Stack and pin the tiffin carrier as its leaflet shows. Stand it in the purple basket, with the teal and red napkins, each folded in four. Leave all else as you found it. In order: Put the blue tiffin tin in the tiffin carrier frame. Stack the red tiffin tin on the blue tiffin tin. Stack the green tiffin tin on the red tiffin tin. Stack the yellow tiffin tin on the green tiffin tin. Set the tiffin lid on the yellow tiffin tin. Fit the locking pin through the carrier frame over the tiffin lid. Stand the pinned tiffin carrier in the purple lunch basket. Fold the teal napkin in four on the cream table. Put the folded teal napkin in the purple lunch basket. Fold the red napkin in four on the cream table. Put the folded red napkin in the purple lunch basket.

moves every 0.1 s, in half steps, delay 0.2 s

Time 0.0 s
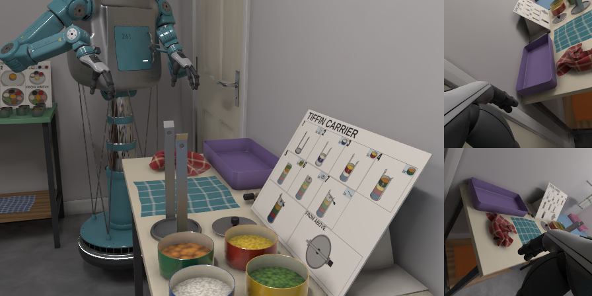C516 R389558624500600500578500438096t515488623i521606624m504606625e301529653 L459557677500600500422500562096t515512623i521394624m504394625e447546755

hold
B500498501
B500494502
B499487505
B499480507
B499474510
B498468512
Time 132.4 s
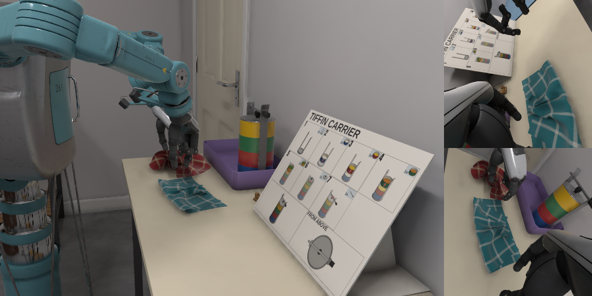C516 R473580486490598484548519586018t516524624i516570625m507543573e427502417 L462587541506598520422492562030t515484625i515422626m506456574e434516616

R537558562512474496500t500502500i500498500 L535540502488508504500t500495500i500506500m500500501
R537558562512474496500t501507499i501493499m500500498 L535540502487508505500t500496500i500505500m500500501e496518505
R537556562513474495500t500504500i500495500m500501500 L534540505487508505500t500495500i500506500
R536554560512474493500 L533536503488506502500t500496500i500507500
R534554557511476494500t499501501i499498501 L532536501488506504500t500496500i500506500
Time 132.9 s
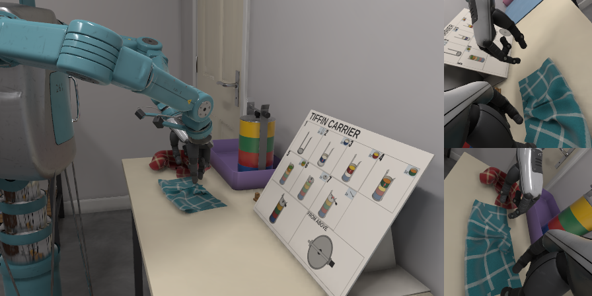C516 R483594502496600492526509596011t516528624i516565625m506543573e439513430 L471598541502600509427496568019t515478624i515431626m506457575e432522619

R527546542509482495500t500501500i500498500m500500501 L525534500490506503500t500496500
R516538526505488497500t501507498i501492498m500500499 L514530502494504501500t500495500i500503500
R508532511t500502500i500498500m500500501 L507528501t500495500
R502530504502498499500t500504499i500495499m501500500e501516515 L503528501t500498499i500504499
R501528502t500507499i501493498m500500497 L500528500t500493498i501508497m500500498
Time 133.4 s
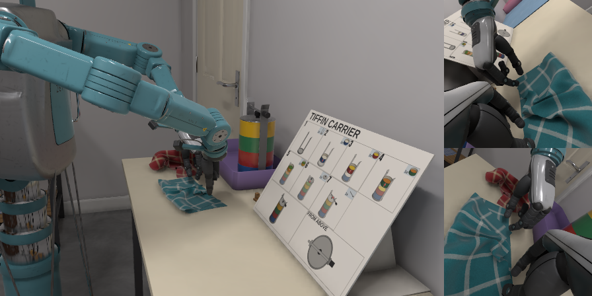C516 R490607513499600499510501600003t516533623i516559625m506544573e444530446 L478607541500600501430500572008t515471624i516438626m506457575e432528617

R500526500t499500500i500499500m500499500 L500526500t500498500i500500499m500500499
R501520497499504498500t499497501i499505501m500500501 L497520506500492500500i500497501
R505508493499512498500m500500502 L491508518500478500500m500500501
R507504487500516500500 L488504529500468500500i500499500
R508506485500518500500t499495501i499505501 L486504534500464500500t500494498i500507498m500500499e480522526
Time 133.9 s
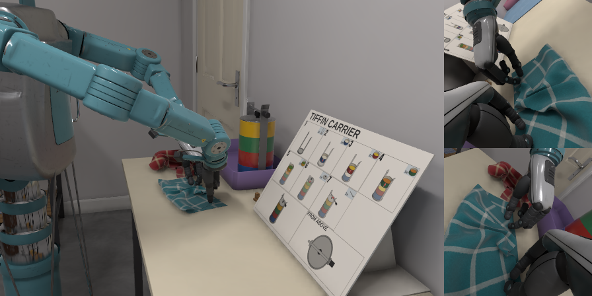C516 R491612513500600500512500599000t515536623i516557624m506543574e443533447 L477612542500600501427500569004t515467624i516440625m506457574e431532616

R510506484498520501500t499495501i499504501 L486504534501462502500t501491497i501510497m500500497
R509506482498520501500t499494502 L485504532501462502500t501494499i501506499
R509506482500520500500i500504501 L487500532500462500500t500498500i500501500m500500497
R509506482500520500500t500495502 L487500532500462500500t499502501i499497501m500500497
R508506485498518501500t500494501i499504501 L489500531500464500500m500500497
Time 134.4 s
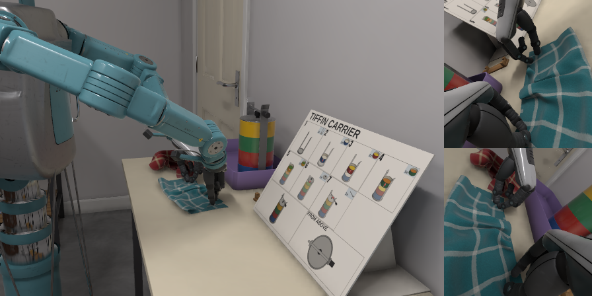C516 R493612510500600500529500596003t515534624i516561625m506544574e443530444 L473613550499600500409499541000t516461622i517447623m506456572e426537623

R506506486498516501500 L489500526502468499500t500503501
R503496489500512500500t499493501i499503501 L491490518502478499500i500498501
R503478492t499493501i499504501 L497472506t500502501i500498501m500500501e504484507
R497458495498502501500t500496501i500502501 L498458496500502500500t500502501i500498501m500500502e510472506
R492446493t500502500i500499500e502446483 L496450493503506501500i499498500e512470505
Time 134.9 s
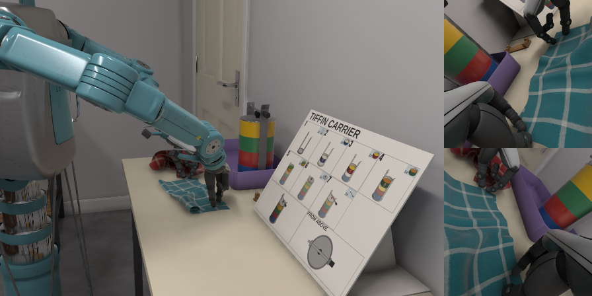C516 R494611507500600500541500591009t515529625i515563626m506544574e442527442 L471611557500600500401500515000t516463624i516444625m506456568e422542626

R480442483495504503500t500501499i500500499e499438476 L491450487507512501500t500507500i499493500m500500502e515470499
R469442471491506505500t500504499i500498499e492434468 L485456476512522501500t500505500m500500502
R460444462489506506500t500498499i500504499e486436464 L481460467513528500500t499505500i499494501m500500502
R456446460489506506500t500499500i500502500e476442458 L479462464513530500500t500505500i500495500m500500502
R456446460490508507500t500494500i500506500e471454457 L480464466513530500500t500506500i500494500m500500502
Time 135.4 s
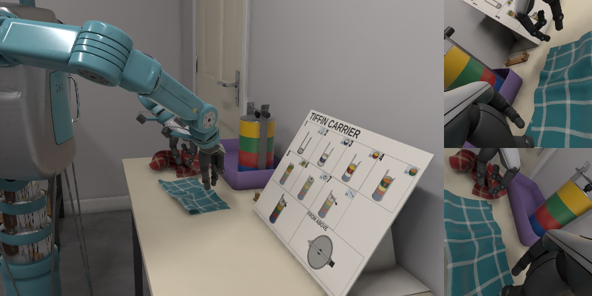C516 R489597502498600495544505589009t515530624i515563625m506544574e442514436 L468599553500600506404499527008t515469624i516437625m506456572e425534627

R456446460489508508500t501498500i500503500e468474456 L480466466513530500500t500507500i500493500
R456448460488506507500t501494500i500506500e466482457 L480466466512530501500t500504500i500496500
R460450462489506506500t500498500i500502500e467476463 L481466467512530501500t500503500i500497500
R466458470492506506500t500495500i500505500 L484472474512524501500t500505500i500496500
R475470477494504505500t500496500 L488480481509516500500t500509500i499491500
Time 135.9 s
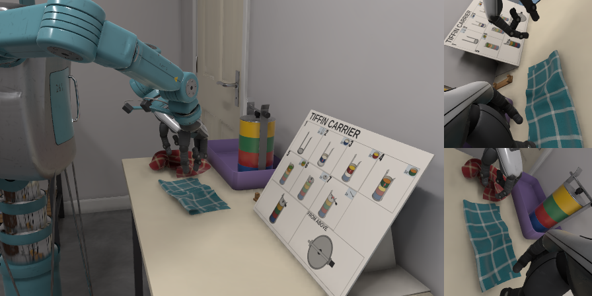C516 R476581490492599486550517585019t515524624i515570625m506544574e432501422 L462588543505598518416494554019t515477624i516429625m506456574e431524620

R486482487495502503500t500496500 L492490489504510500500
L497496495i500495500
hold
R500500500
hold
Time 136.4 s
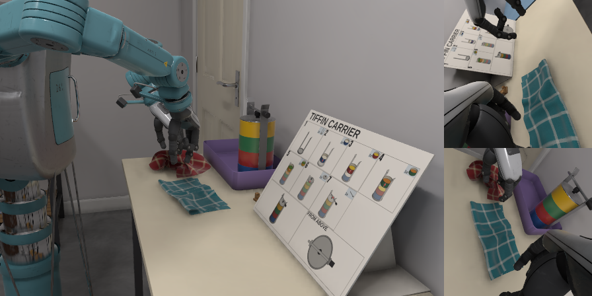C516 R473577487489598482551521583024t515520624i515574625m506544574e429499419 L460585541507597522421492561032t515485624i515421625m506456574e433522617

L506508495498504501500
L515520485495512503500
L525534474493520504500
L533544464490528503500
L537550458488532504500
L539552459488532504500
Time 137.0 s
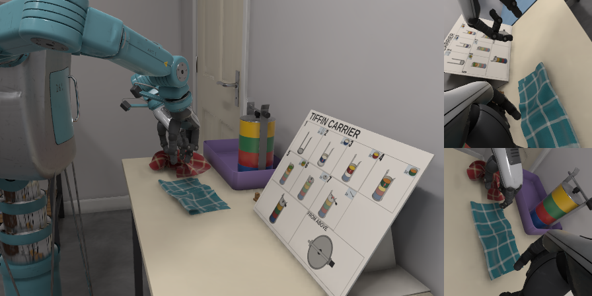C516 R473577487489598482551521583024t515519624i515574625m506544574e429499419 L463589538507598519426492567032t515485624i515421625m506456574e433524616

L536552461488532504500
L533550464488530504500
L526542473490522503500e505512466
L517534484494512501500
L507528492
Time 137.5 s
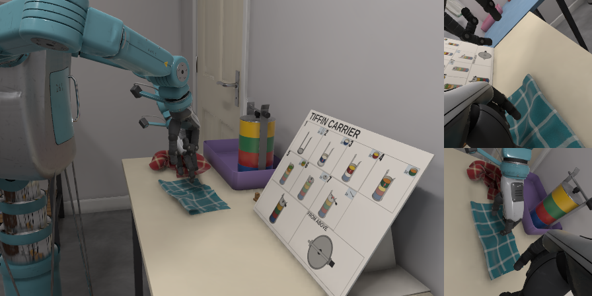C516 R473577487489598482551521583024t515519624i515574625m506544574e429499419 L474604526506600506451497587032t515485624i515421625m506456574e434531606

L501530497
L500528500
L500526500
L500520500
hold
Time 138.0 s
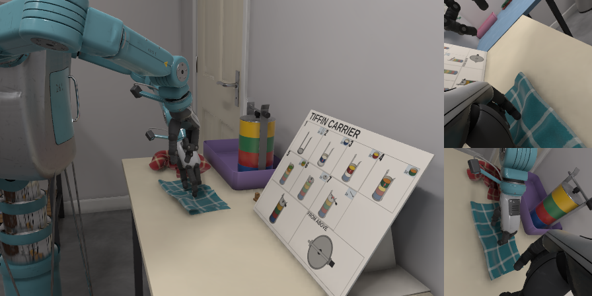C516 R473577487489598482551521583024t515519624i515574625m506544574e429499419 L475612524506600504454499589032t515485624i515421625m506456574e433535603

Lt500497500i500501500
R502502499 Lt500498500
Lt500495500i500503500
Lt501493500i501506500
Lt502483497i502515498m500500497
Lt502474494i503524495
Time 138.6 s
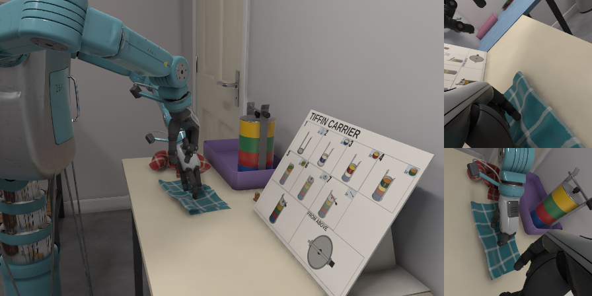C516 R472577487489598482551521583024t515519624i515574625m506544574e429499419 L475612524506600503454500589030t515485624i515423625m506456574e433535603

Lt502474494i503524494m500500497
Lm500500497
Lt501496500i500503500
Lt500499501i499500501
Lt500506502i499494502m500500502
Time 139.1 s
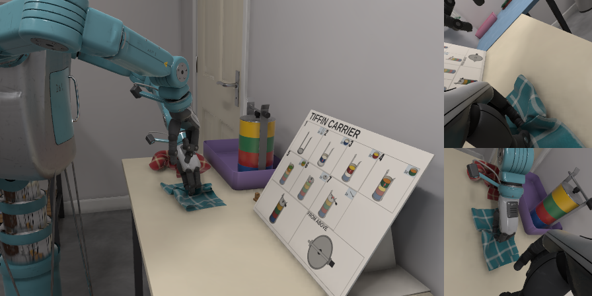C516 R472577487489598482551521583024t515519624i515574625m506544574e429499419 L475613524506600504454499589000t516461620i518445621m506456570e433535603

Lt500513503i498488503m500501504
Lt500515503i498486503m500500505
Lt500515503i498486503m500500502
Lt500512502i498488503m500500502
Lt500510502i499490503
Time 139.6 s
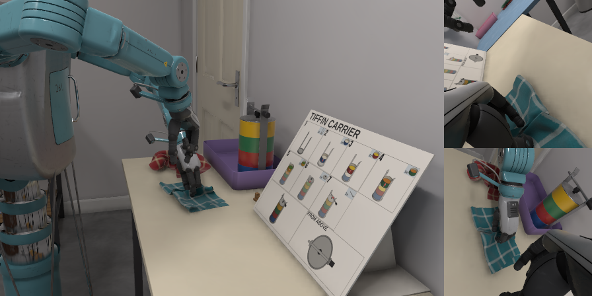C516 R472577487489598482551521583024t515519624i515574625m506544574e429499419 L475613524506600504454500589012t515472623i516435624m507457573e433535603

Lt500504501i499492502
Lt500496500i500499500
Lt501486498i501508498m500500498
Lt501480496i502514497m500500497
Lt502474493i503520494m500500497
Lm500500497
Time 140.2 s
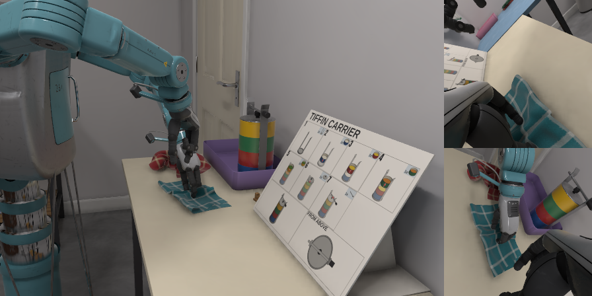C516 R472577487489598482551521583024t515519624i515574625m506544574e429499419 L475612524506600504454500589015t515475624i516434625m507457573e433535603

Lt501493498i500505499m500500497
Lt501499500i500499501m500500497
Lt500501501i499498501m500500497
Lt500502502i499497502m500500497
Lt500503502i499496502m500500497
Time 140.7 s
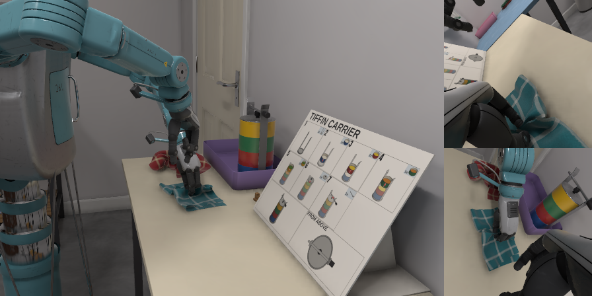C516 R472577487489598482551521583024t515519624i515574625m506544574e429499419 L475613524506600504454499589000t515461622i517445622m507457569e433535603

Lt500504502i499495502m500499499
Lt500503501i499496501m500499501
Lm500500503
Li499496501
Lt500504501m499500503
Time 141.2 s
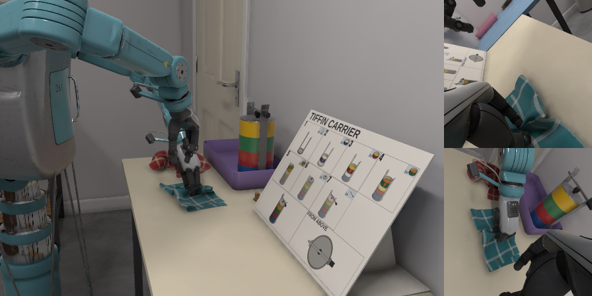C516 R472577487489598482551521583024t515519624i515574625m506544574e429499419 L475613524506600504454500589000t515462623i516443623m507456567e433535603

Lt501501501i500499501m499500503
L499508503t501494499i501505499m500500501
Lt502487496i502512496m500500498
L499508503m500500497
Lt502486495i502512496m500500497
L499506503i502513495m500500497
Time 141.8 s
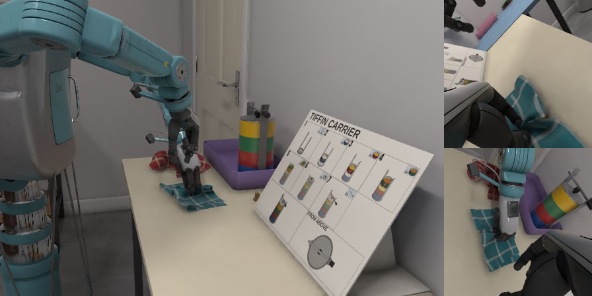C516 R472577487489598482551521583024t515519624i515574625m506544574e429499419 L475613524506600504454500589000t515461623i517445623m506456570e433535603

Lm500500497
L499506503t502485494i502514495m500500497
L499504503
Lm500499498
Lt502484494
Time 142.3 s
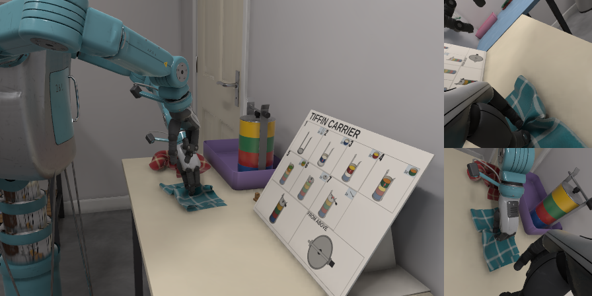C516 R472577487489598482551521583024t515519624i515574625m506544574e429499419 L475613524506600504454499589000t515461623i516445624m506456565e433535603

Li503514494
hold
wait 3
L498482501500498500500
L498458501500494500500
L501436502499490498500
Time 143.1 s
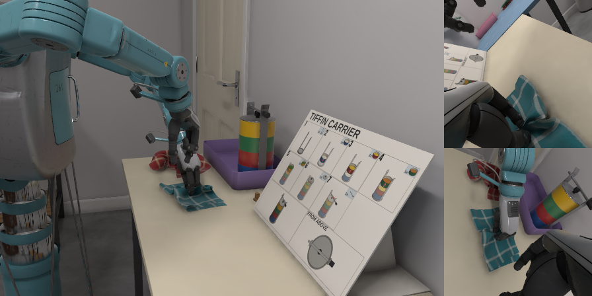C516 R473577487489598482551521583024t515519624i515574625m506544574e429499419 L475612524506600504454499589000t516461623i518445624m506455563e433535603

L498428501497490499500e508460520
L500422500497490499500
L500424500498488501500
L501424506497484499500
L502426517496480497500
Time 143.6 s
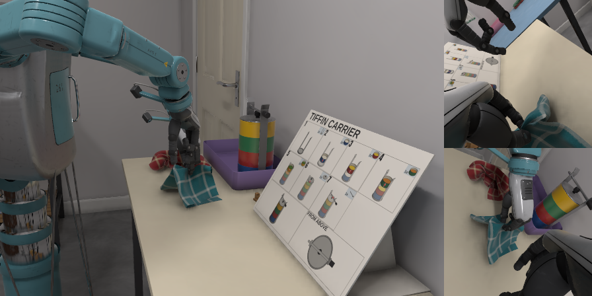C516 R473577487489598482551521583024t515519624i515574625m506544574e429499419 L475592524507600502445502583000t516461623i518445624m506455563e435525609

L502436530495474498500
L504446543494468497500
L505460552494464497500e487486543
L504472554494462497500e484492542
L505480556494462497500e482500539
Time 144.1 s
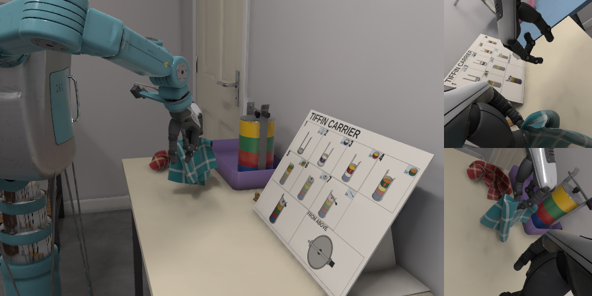C516 R473577487489598482551521583024t515519624i515574625m506544574e429499419 L476577531509600500428507569000t515461623i518445624m506455563e433520617

L505482556494464497500t502484494e481504537
L506484558494464497500e481504537
L506488558494464497500e480506535
L507492560494464497500e480506531
L505494561494464497500i501515494e479506529
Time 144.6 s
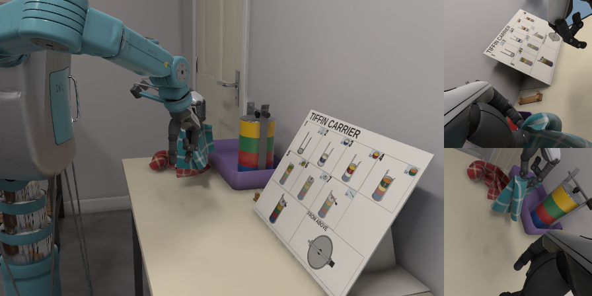C516 R473577487489598482551521583024t515519624i515574625m506544574e429499419 L478571548513599497408514536000t515460623i518445624m506455563e428520629

L506498563494462497500e479508529
L506500563494462497500
L506500563494464497500t503483494
L506500563494464497500
L506500563494464497500
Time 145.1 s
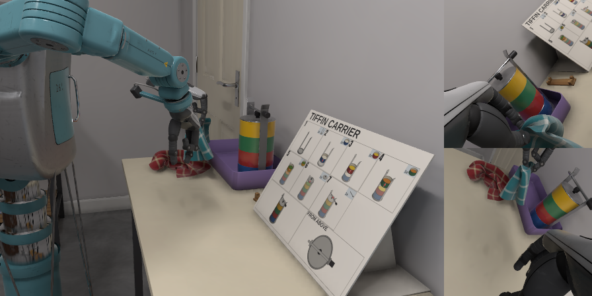C516 R473577487489598482551521583024t515519624i515574625m506544574e429499419 L479571565518598495402518502000t514460623i518446624m506455563e422522637

L506500563495464496500i502516493
L506500554495468496500e486500516
L503502541496476497500t503483493
L501500524497486499500t503483493
hold
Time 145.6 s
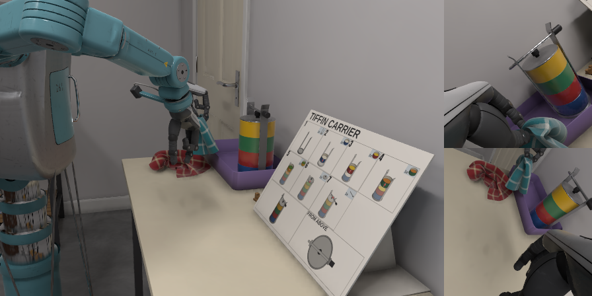C516 R473577487489598482551521583024t515519624i515574625m506544574e429499419 L481570579523597496406521474000t514460624i519446625m506455563e418524642

hold
L501502497502500499500
hold
hold
hold
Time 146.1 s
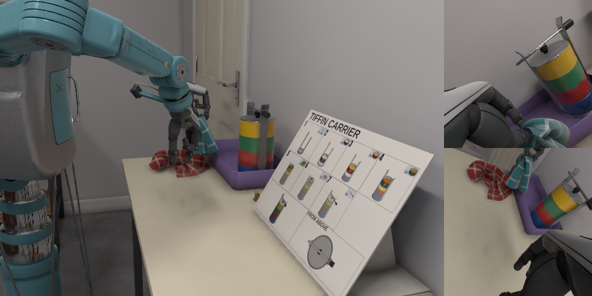C516 R473577487489598482551521583024t515519624i515574625m506544574e429499419 L481571581523597496407521470000t514460624i520446625m506455563e417524642

hold
hold
hold
hold
hold
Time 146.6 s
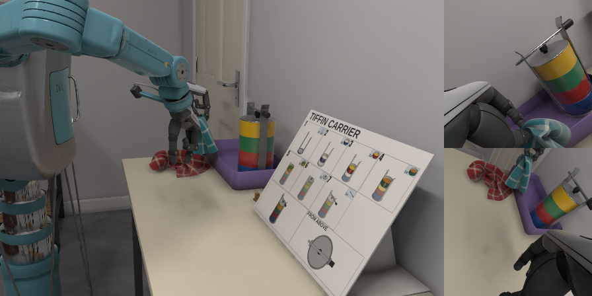C516 R473577487489598482551521583024t515519624i515574625m506544574e429499419 L481571581523597497407521470000t514460624i520446625m506455563e417524642

hold
hold
hold
hold
L516514505
L535528511
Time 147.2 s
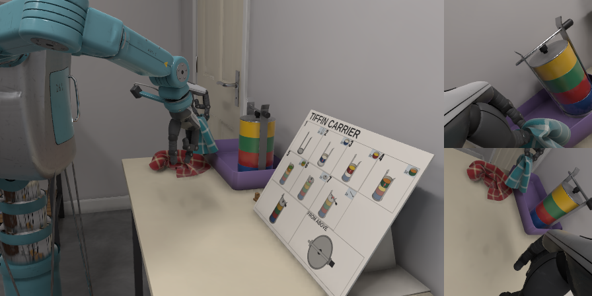C516 R473577487489598482551521583024t515519624i515574625m506544574e429499419 L481571581523597497407521470000t514460624i520446625m506455563e417524642

L549540515
L555546519
L557550518e510514484
L558548517
L557544518
